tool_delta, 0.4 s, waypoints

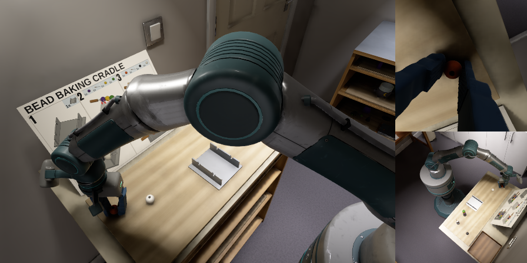R -256 636 331, -1 100 0, -100 -1 -3, 25. Camera 661, -1 71 71, 100 2 0

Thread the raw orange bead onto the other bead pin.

R500500486500500500498
